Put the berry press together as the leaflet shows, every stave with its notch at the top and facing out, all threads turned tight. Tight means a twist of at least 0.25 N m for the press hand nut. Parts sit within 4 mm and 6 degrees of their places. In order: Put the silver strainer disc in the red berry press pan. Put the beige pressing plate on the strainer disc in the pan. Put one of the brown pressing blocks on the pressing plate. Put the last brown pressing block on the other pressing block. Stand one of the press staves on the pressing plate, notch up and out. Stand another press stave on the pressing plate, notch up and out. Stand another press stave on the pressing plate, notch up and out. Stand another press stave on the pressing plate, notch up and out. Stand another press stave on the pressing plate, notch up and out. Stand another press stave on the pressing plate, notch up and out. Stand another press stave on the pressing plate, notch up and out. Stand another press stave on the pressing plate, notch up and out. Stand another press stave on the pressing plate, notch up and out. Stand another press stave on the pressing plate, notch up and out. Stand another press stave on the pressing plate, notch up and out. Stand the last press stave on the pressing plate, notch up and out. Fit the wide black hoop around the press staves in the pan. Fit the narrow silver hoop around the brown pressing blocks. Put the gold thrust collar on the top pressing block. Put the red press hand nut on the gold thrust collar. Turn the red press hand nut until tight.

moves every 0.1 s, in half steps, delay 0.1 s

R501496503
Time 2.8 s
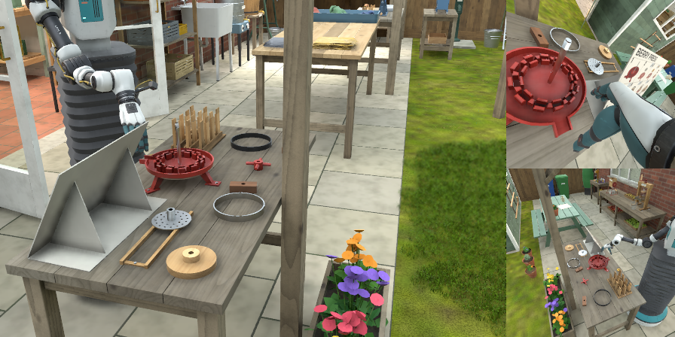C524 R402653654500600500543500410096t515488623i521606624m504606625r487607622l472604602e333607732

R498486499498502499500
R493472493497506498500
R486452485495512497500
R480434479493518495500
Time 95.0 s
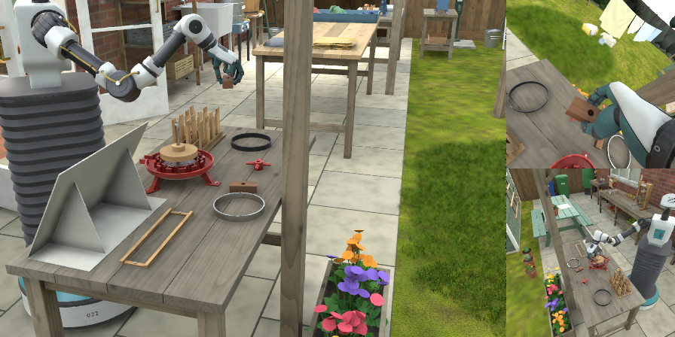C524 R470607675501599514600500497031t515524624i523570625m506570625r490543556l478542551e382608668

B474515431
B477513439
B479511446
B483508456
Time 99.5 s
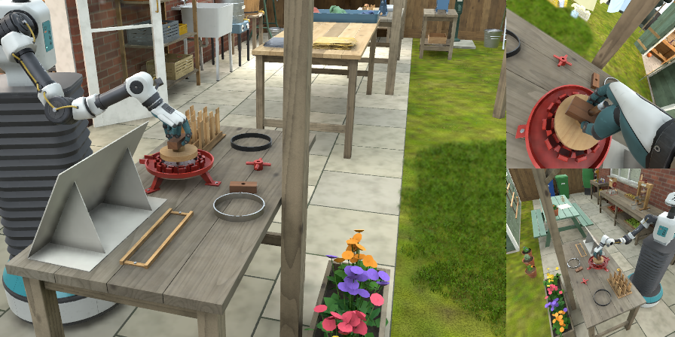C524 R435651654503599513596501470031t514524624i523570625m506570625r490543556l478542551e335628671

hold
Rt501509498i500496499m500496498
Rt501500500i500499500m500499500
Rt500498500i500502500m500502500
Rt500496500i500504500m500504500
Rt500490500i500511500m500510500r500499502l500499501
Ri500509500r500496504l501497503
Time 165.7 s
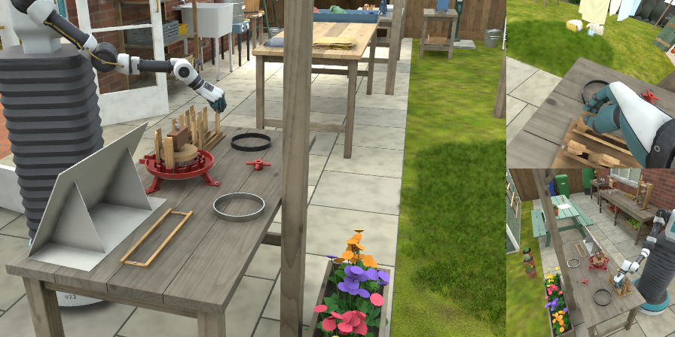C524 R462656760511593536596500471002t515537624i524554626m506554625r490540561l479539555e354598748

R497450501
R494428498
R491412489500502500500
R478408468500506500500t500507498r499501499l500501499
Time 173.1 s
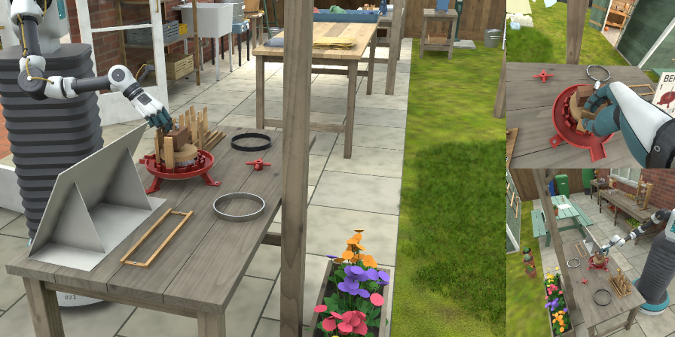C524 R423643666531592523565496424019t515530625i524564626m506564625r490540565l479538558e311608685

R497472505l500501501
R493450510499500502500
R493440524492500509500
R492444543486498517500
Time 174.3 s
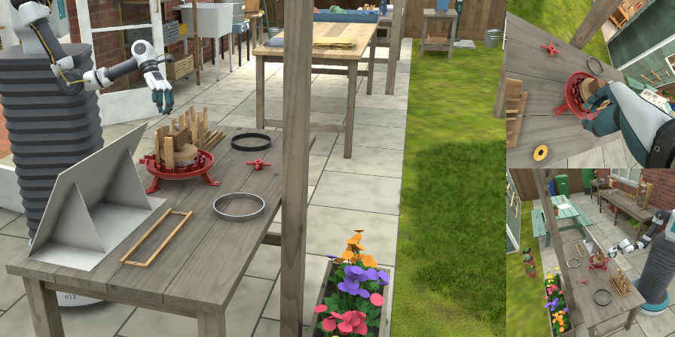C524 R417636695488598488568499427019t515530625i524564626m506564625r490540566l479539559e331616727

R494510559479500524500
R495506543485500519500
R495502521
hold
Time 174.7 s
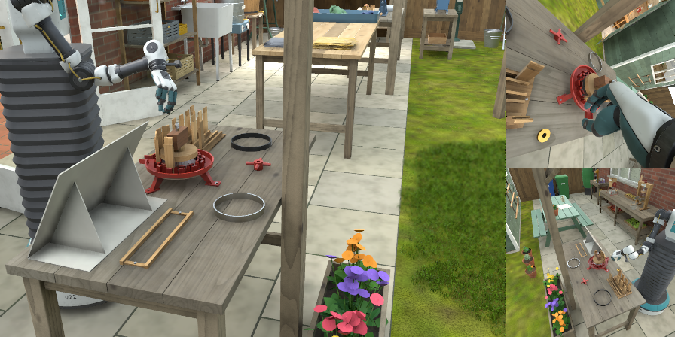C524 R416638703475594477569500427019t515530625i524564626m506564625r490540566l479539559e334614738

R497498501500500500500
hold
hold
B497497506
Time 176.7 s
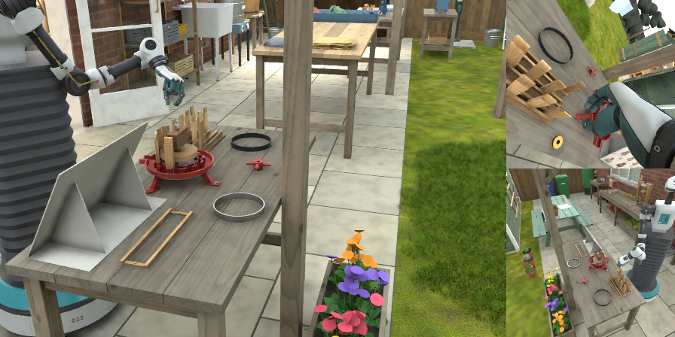C524 R421638726490594467596500471019t515530625i524564626m506564625r490540566l479539559e333614717

hold
hold
hold
hold
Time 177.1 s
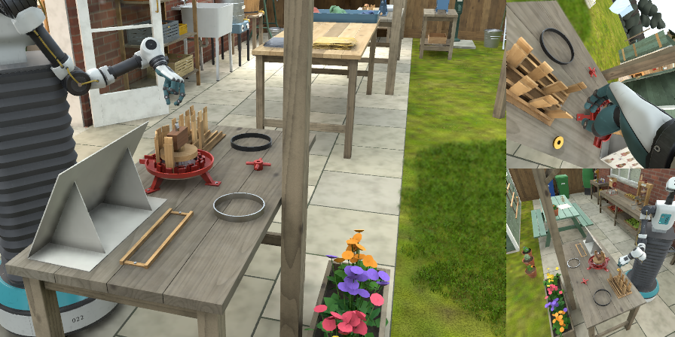C524 R421638727490594467596500471019t515530625i524564626m506564625r490540566l479539559e333614717

hold
hold
hold
R497518501
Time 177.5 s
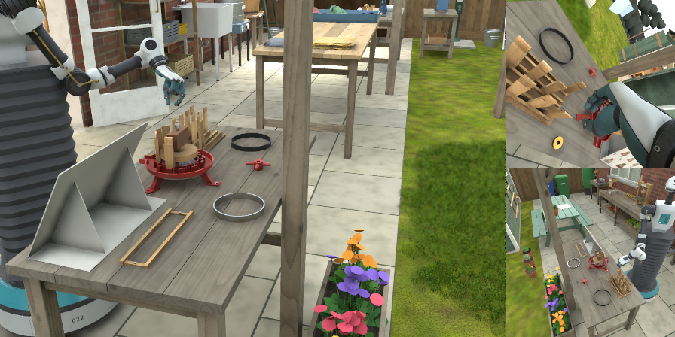C524 R421638726490594467596500471019t515530625i524564626m506564625r490540566l479539559e333614717

R496542499
R497554498
R498546499
R497526501
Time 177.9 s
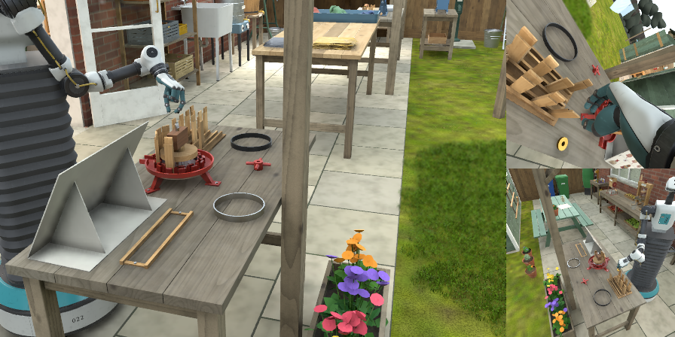C524 R421648726490594467596500471019t515530625i524564626m506564625r490540566l479539559e331615715

hold
hold
hold
hold
R499510502
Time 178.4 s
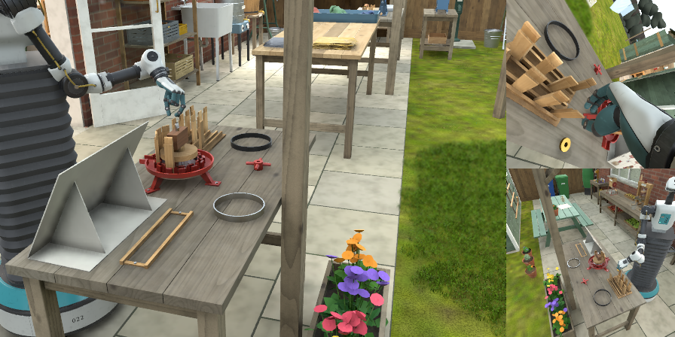C524 R421649726490594467596500471019t515530625i524564626m506564625r490540566l479539559e331615715

R499524504499498497500
R498530503
R498526503
R499514502
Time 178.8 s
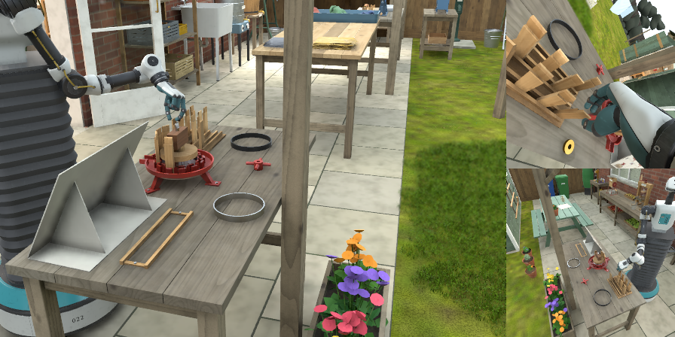C524 R421655726491594467596499472019t515530625i524564626m506564625r490540566l479539559e330616714

hold
hold
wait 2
Rt500506500i500494500m500495500
hold
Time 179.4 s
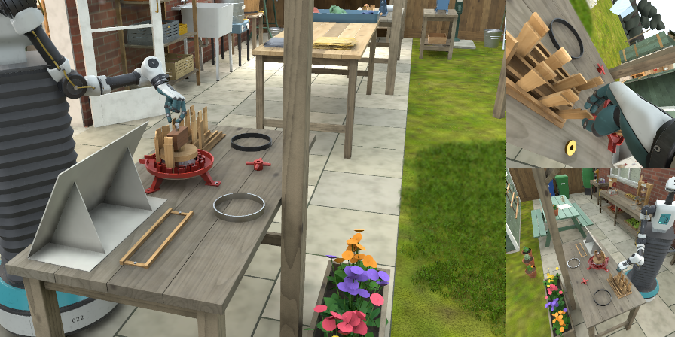C524 R421656727491594467596499472017t515531625i524563626m506563626r490540566l479539559e330616714

Rt500506500i500494500m500495500
Rt500505500i500493500m500494500
Rt500505500i500494500m500495500
Rt500505500i500493500m500494500
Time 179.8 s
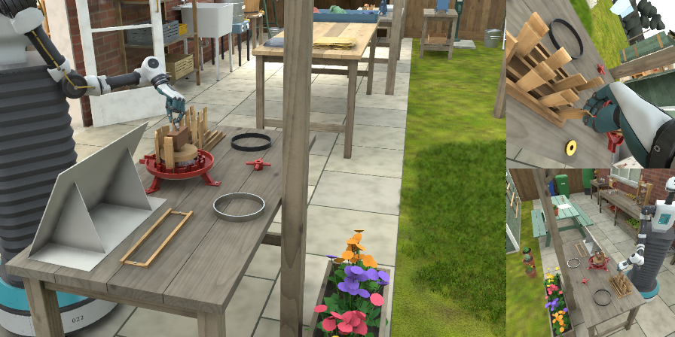C524 R421656726491594467596499472004t515537625i524555626m506556626r490540566l479539559e330616714

Rt500502499i499497499m500499499
Rt501507497i499496498m500498498r500500499
Rt501510497i498496498m500497498r500500497l501500497
Rt501510497i499496498
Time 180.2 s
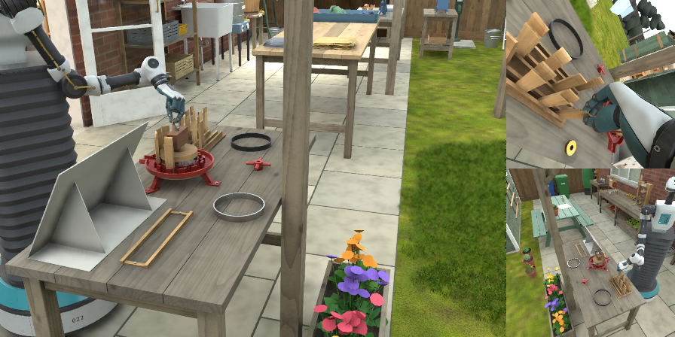C524 R421656727491594467596499472002t515537625i524554626m506555625r490540565l479539559e330616714

Ri499495498r500500497
Rm500496498r500500497l500500498
R497492501
R497474501r500500497l500501498
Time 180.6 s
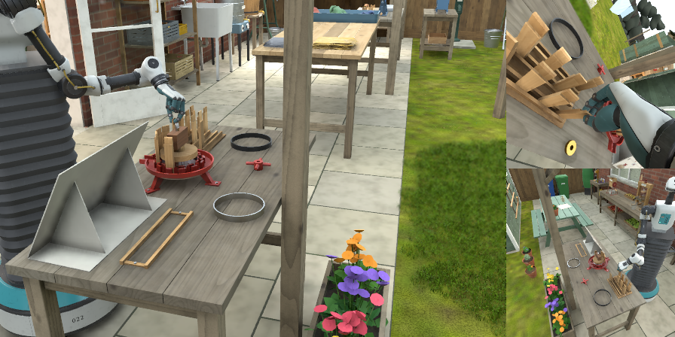C524 R421656726491594467596499472002t515538625i524554626m507555625r490540561l479539555e330616714

R498450499
R502428497500502500500
R508412488r500501498l500501498
R520412468500506500500
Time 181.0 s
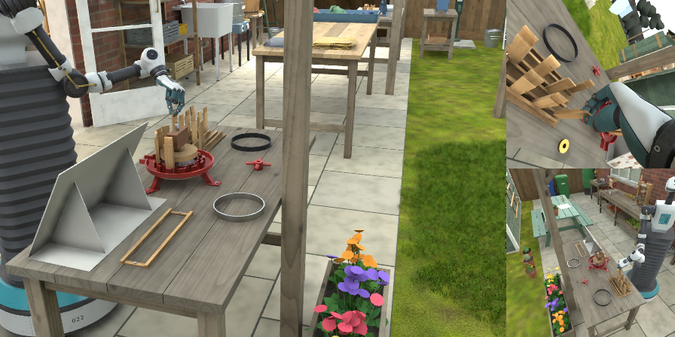C524 R422643725491594467596499471002t515538625i524554626m507555625r490540559l478540554e332615715

R535416446500508500500
R543432430500512500500
R548446419500514500500t502509497r500501499
R548464412498514499500
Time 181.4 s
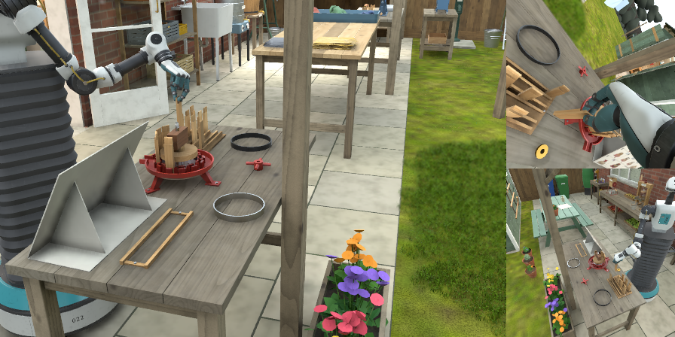C524 R431629712488594468593499463002t515538625i524554626m507555625r490541558l478541552e345611707

R546478408498514499500
R546486405498514499500
R545492402498514499500
R543496401498516499500
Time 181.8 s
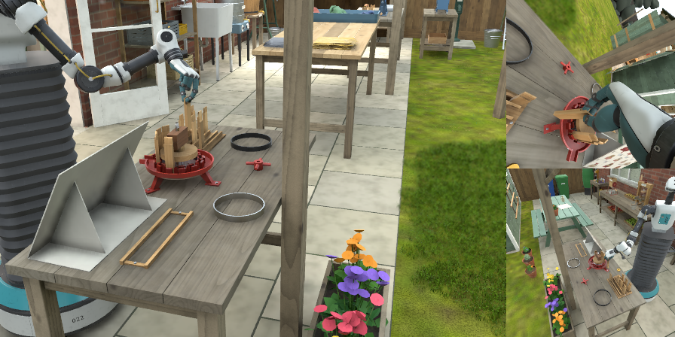C524 R441626692485594469589499454002t515538625i524554626m507555625r490542557l478541552e355606693

R542496400499516497500
R535496400499516497500
R530496397498516499500
R524496395498516499500
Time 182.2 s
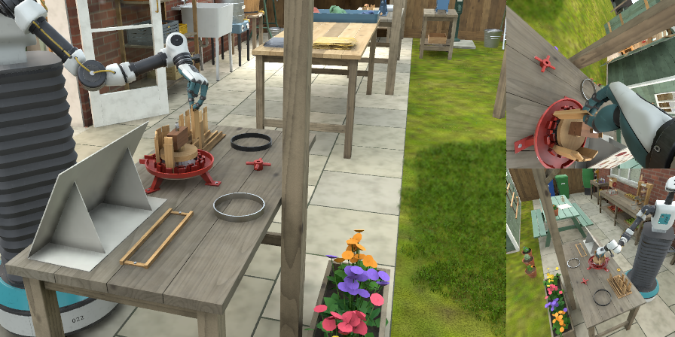C524 R450627670482594470583498444002t515538625i524554626m507555625r490542557l478541552e361600681

R521496395499516497500
R518498393499518497500
R516504392498518499500
R512514394498516499500
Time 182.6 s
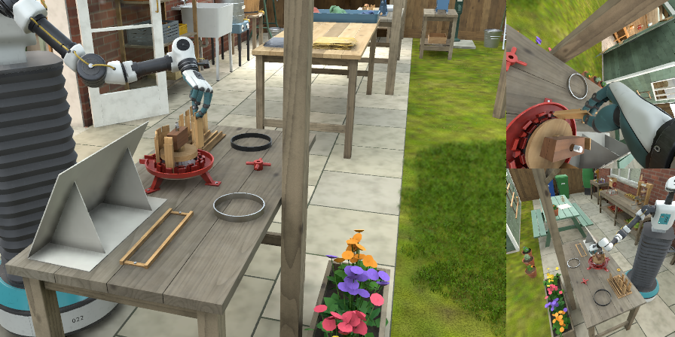C524 R454627648479594473575498434002t515538625i524554626m507555625r490542557l478541552e365593672

R505522404498516499500
R485522451499512497500
R464516500499508497500
R459514525
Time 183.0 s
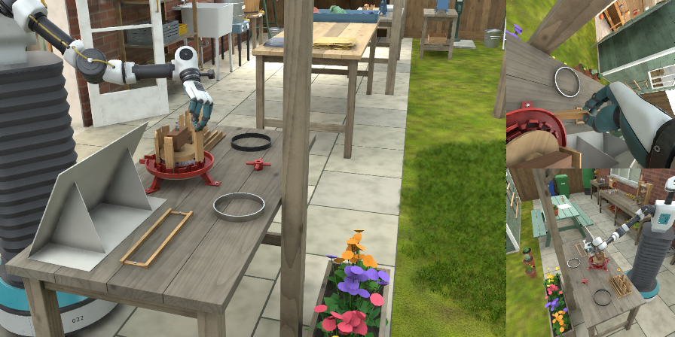C524 R452633636477594475568497427002t515538625i524554626m507555625r490542557l478541552e365591667

R467512526
R481508516
hold
hold
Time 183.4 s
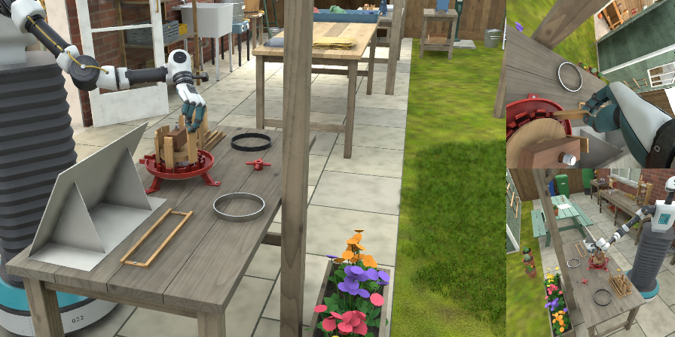C524 R448635639478594474568496427002t515538625i524554626m507555625r490542557l478541552e361595665

hold
hold
hold
hold
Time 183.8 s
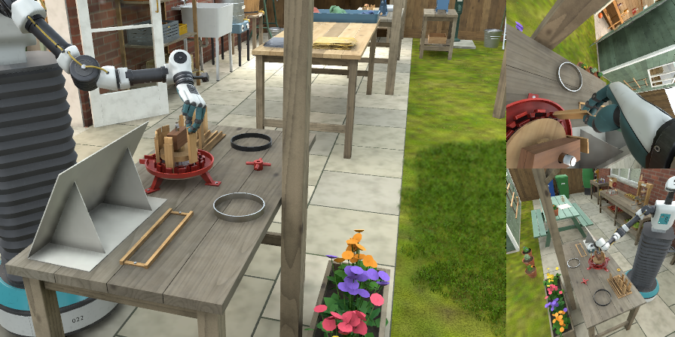C524 R448635640477594474568497427002t515538625i524554626m507555625r490542557l478541552e361595665

R496496502
R496494502
hold
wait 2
R494498508499506502500
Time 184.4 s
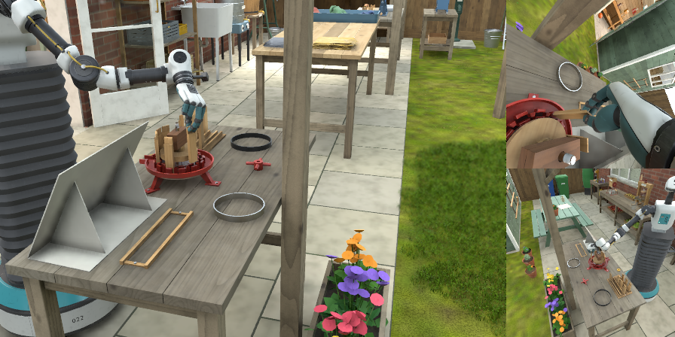C524 R448635640477594474568497427002t515538625i524554626m507555625r490542557l478541552e361595665

R490500515498512503500
R493502514497510501500
R495504507
R497504501
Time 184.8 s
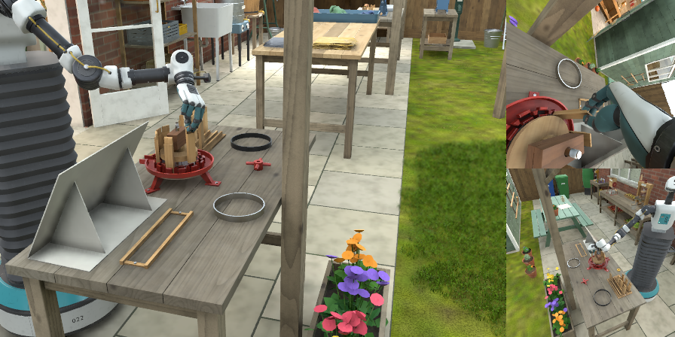C524 R447636642475593475564496423002t515538625i524554626m507555625r490542557l478541552e362595669

R496508499
R496512499
R496518502
R498522503500500500500
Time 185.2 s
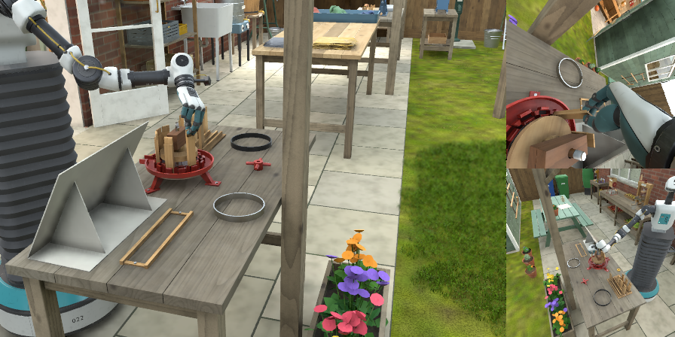C524 R447639642475593475564496423002t515538625i524554626m507555625r490542557l478541552e362596670

R497524501
R497514501
R497504501
hold
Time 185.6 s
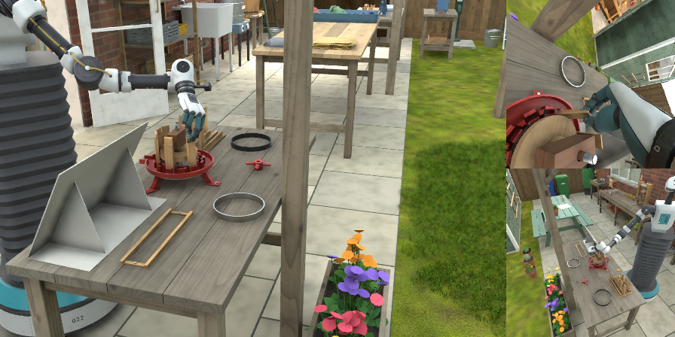C524 R447643642475593475564496423002t515538625i524554626m507555625r490542557l478541552e362596671

hold
Rt502507498i499497499m499497499
Rt501502500i500499500m500499500
Rt500499500i500501500m500501500
R497494501t500497500i500503500m500503500
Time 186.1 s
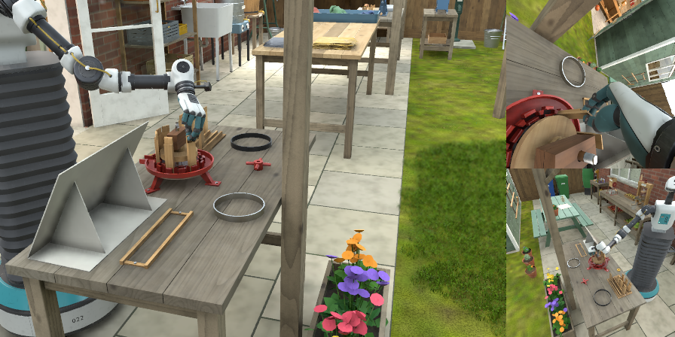C524 R447643642475593475564496423003t515537625i525555626m506556626r490542557l478541552e362596671

Rt500495499i500507500m500505499
Rt500491499i500510499m500508499r500499504l501498502
Rt500494500i499507500m500506500l501498503
Rt500497500l500499506
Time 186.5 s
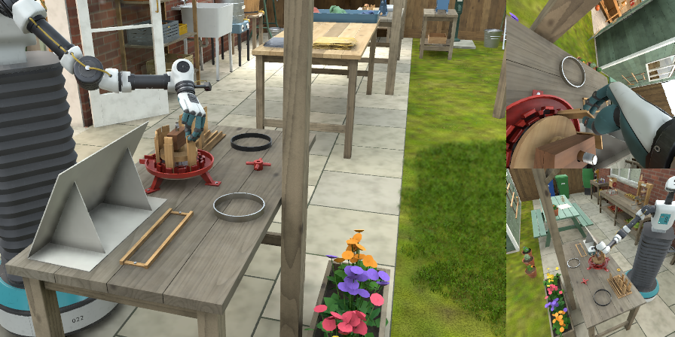C524 R447643642475593475564496423016t515531624i525562625m507562625r490541559l479540553e362596671

Rr500500502
Rr500500502l500500503
R497492501r500500502l500500502
R498476499r500500502
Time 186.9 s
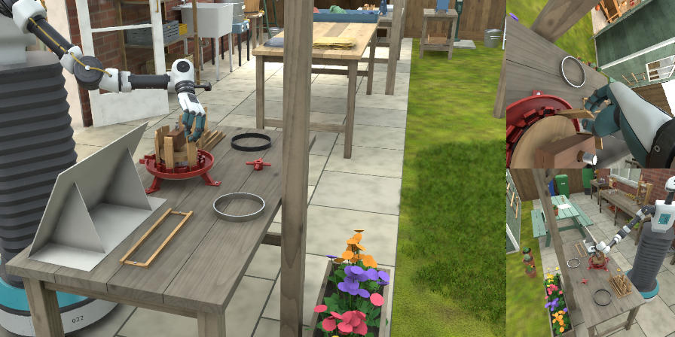C524 R447643642475593475564496423020t515529624i524564626m506564625r490541563l478539558e362596671

R500456500r500500502l501500501
R499438516500496500500r500500502
R496436538500492500500
R491464569502488501500r500499501
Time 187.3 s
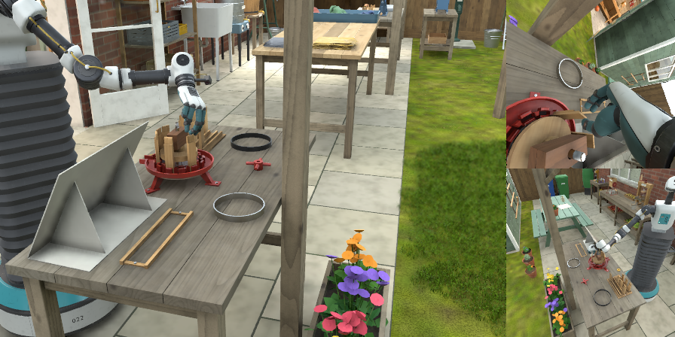C524 R448634643476593474565496424020t515529624i524564626m506564625r490541565l479539560e362595669

R489496594502484501500
R487512607502482501500
R487514607502482501500
R487514607502482501500
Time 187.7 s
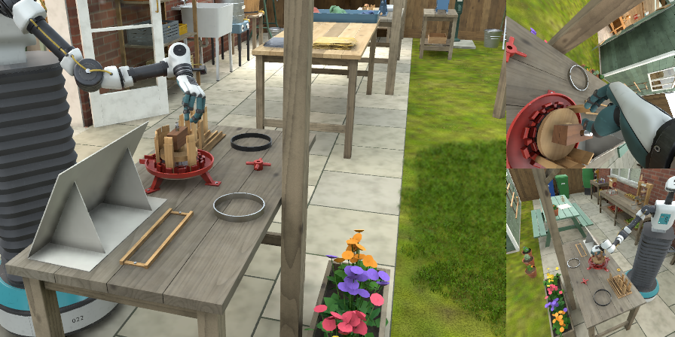C524 R446633663478594473574497432020t515529624i524564626m506564625r490540566l479539560e359601679

R487514607500482500500
R485514606500482500500
R485514606502482501500
R485514606502482501500
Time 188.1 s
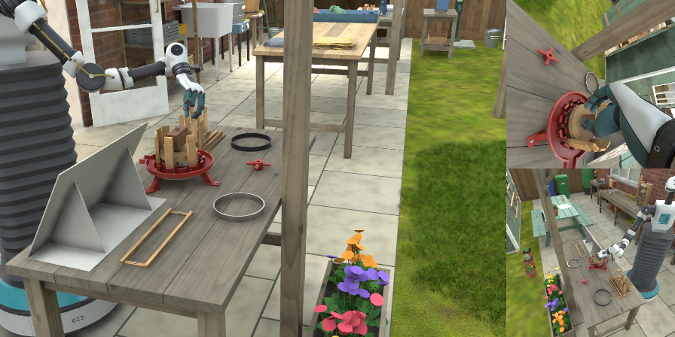C524 R443637685481594470582498443020t515529624i524564626m506564625r490540566l479539559e355606694

R486514605502480501500
R485514606502480501500
R488512606502482501500
R486512605502482501500
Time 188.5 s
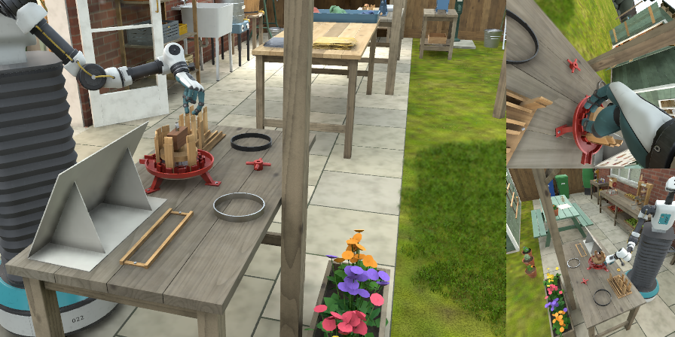C524 R441640707485594468589499454020t515529624i524564626m506564625r490540566l479539559e351606708

R485514606501482498500
R486516605501482498500
R487516597502482501500
R489522573502486501500
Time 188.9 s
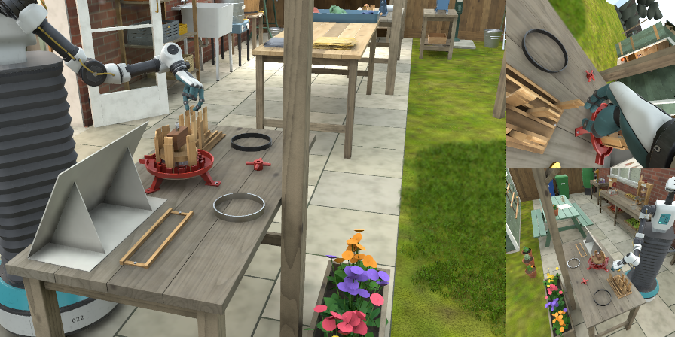C524 R439644729488594467594500466020t515529624i524564626m506564625r490540566l479539559e348604721

R492526543
R495518518
R498504506501498498500
R498496499
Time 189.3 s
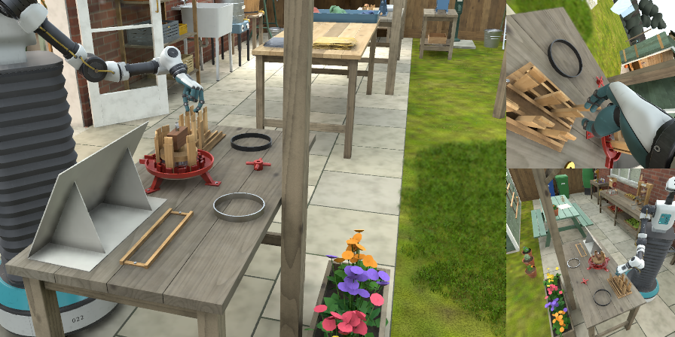C524 R438649737490594467596500471020t515529624i524564626m506564625r490540566l479539559e347603724

hold
hold
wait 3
R498498499
hold
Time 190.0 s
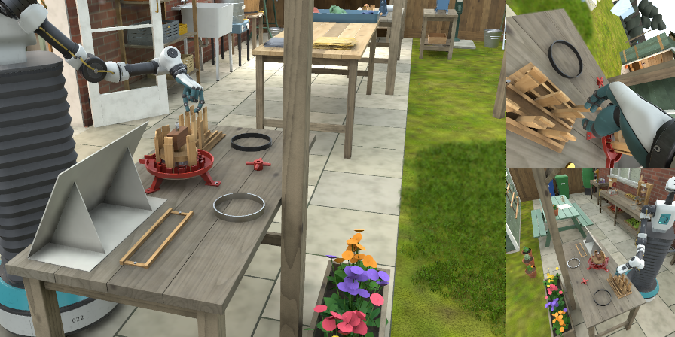C524 R438649737490594467596500471020t515529624i524564626m506564625r490540566l479539559e347603724

hold
hold
R499510502
R499522502
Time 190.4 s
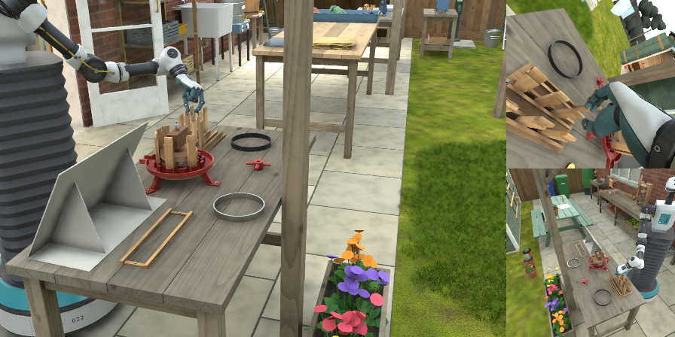C524 R438649737490594467596500471020t515529624i524564626m506564625r490540566l479539559e347603724

R499528502
R497526501
R497514501
R497504501
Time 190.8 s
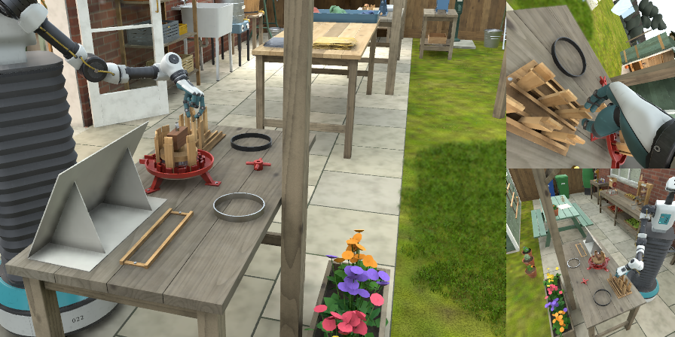C524 R438656737490594467596500471020t515529624i524564626m506564625r490540566l479539559e348603724

hold
hold
Rt500504500i500493499m500495500
hold
Rt500504500m500495500
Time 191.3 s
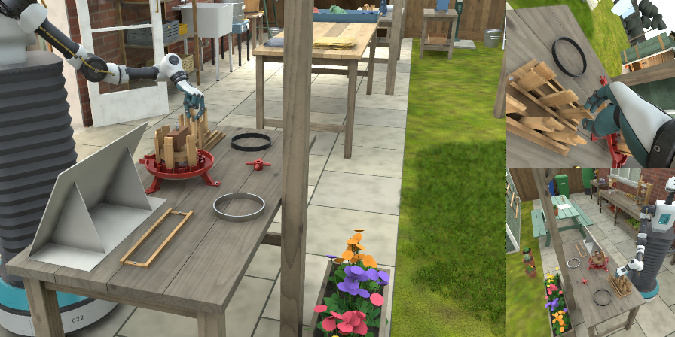C524 R438656737490594467596500471016t515531624i524561626m506562625r490540566l479539559e348603724

Rt500504500i500495500m500495500
Rt500504500m500495500
Rt500504500i500496500m500495500
Rt500504500i500495500m500494500
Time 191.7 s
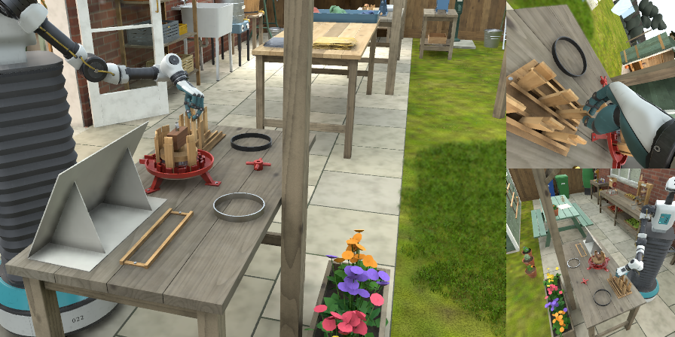C524 R438656737490594467596500471005t515536624i524555625m506555626r490540566l479539559e348603724

Rt500502499i500499499m500499499
Rt501507498i499498499m500498498r500501498l500500498
Rt501508497r500500497
Rt501508498i499496499m499496499l500500497
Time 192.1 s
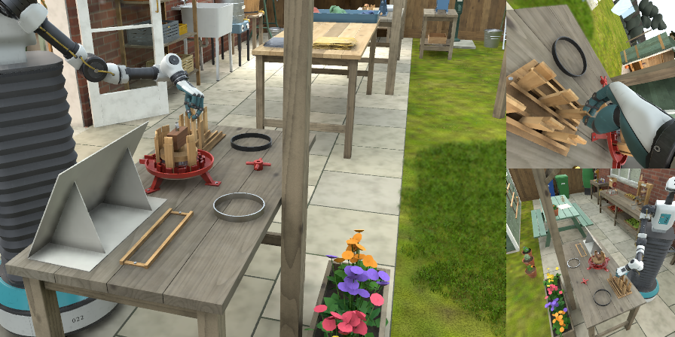C524 R438656737490594467596500471003t515537624i524555625m507555625r490540564l479539558e348603724

Rm499496499r500500497
Rr500500497l501500498
Rl501501498
R497492501r500500497l500501498
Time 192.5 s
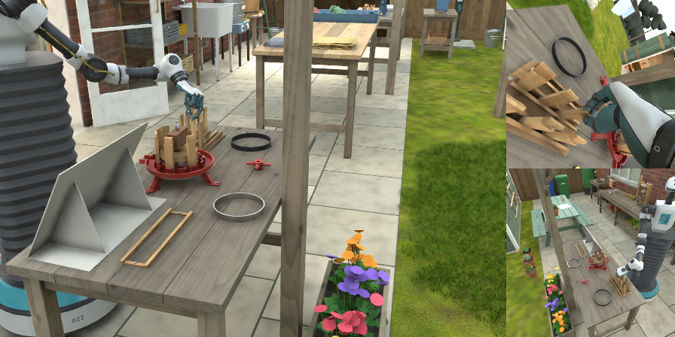C524 R438656737490594467596500471002t515537624i524554626m506554626r491540561l479540555e348603724

R497472501
R498446499r499501498l500500498
R498422492
R496408481
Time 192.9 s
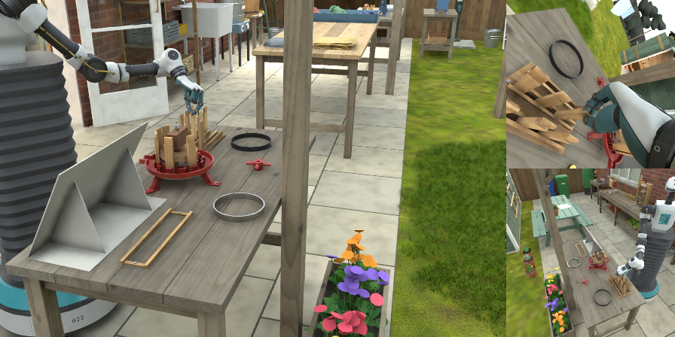C524 R438647737490594467596500472002t515537624i524554626m506554626r490541558l479540553e347603724

R496404456t500507498r500501499l500501499
R495410436
R496410425
R496410425
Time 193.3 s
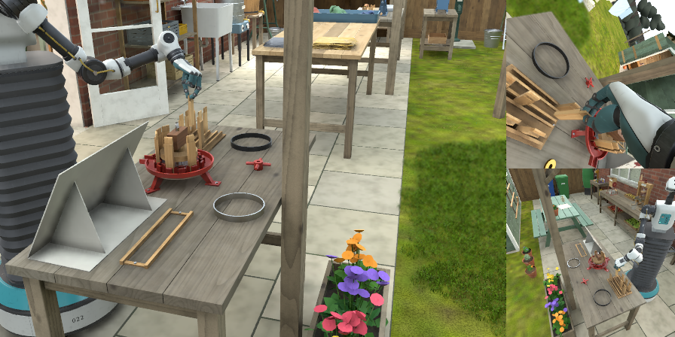C524 R438628725491594467596500472002t515537624i524554626m506554626r490541558l478541552e349605717

R498414421
R499420417
R502436409498502499500
R509452399
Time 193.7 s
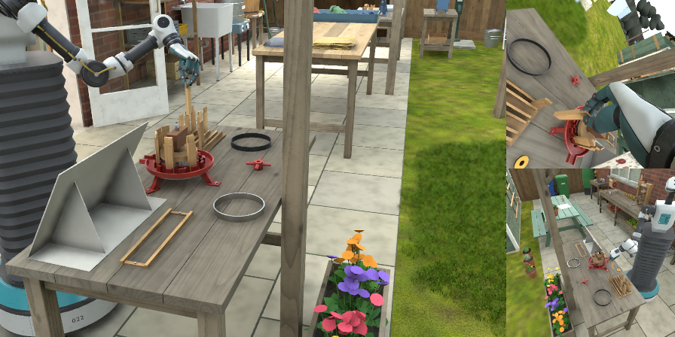C524 R439612707491594467596499471002t515537624i524554625m506554626r490541558l478541552e355605704

R516474392499500497500
R524488390
R530500392
R537506397
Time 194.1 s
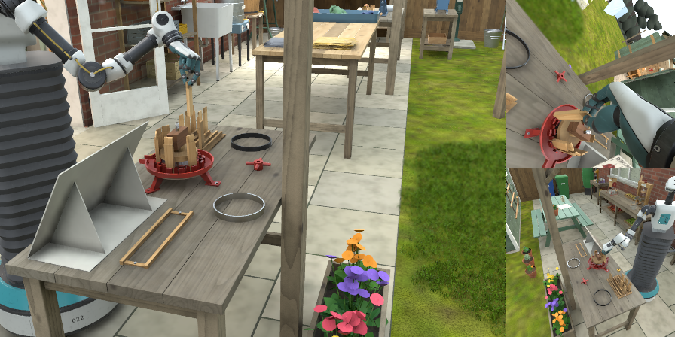C524 R444610684492594467596499471002t515537624i524554626m506554626r490541558l478541552e359602682

R541522402
R542538407
R542550410499500497500
R542556417
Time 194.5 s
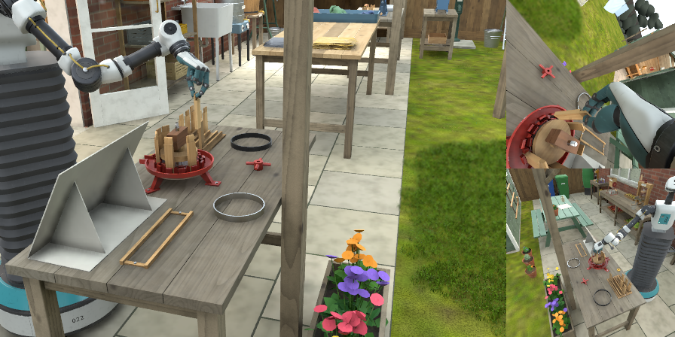C524 R454617664492594467596499471002t515537624i524554625m506554626r490541558l478541552e360596667

R541560419
R535560424499500497500
R505548447
R472532474
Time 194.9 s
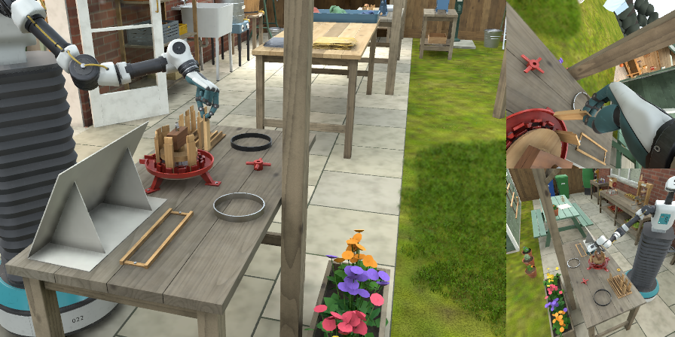C524 R461629650492594468596498471002t515537624i524554626m506554626r490541558l478541552e361594664

R456522497
R458514508
R474508509
hold
